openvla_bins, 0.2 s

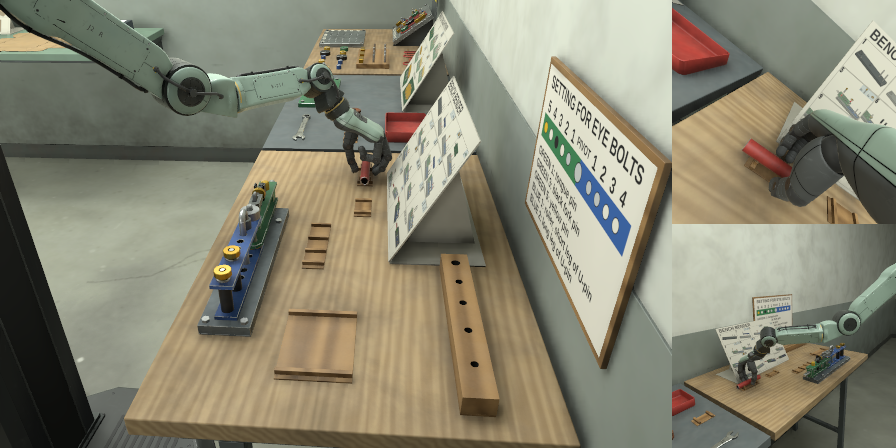R 77 -150 1433, 1 86 50, 100 3 -8, 35, tips 19 29 149, 31 83 150, 8 83 150, -14 48 79. Base. Camera 626, -1 -86 -50

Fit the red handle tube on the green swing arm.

128 128 128 128 128 128 57 128 130 128 128 126 128 128 126 128 128 128 128 128 128 128
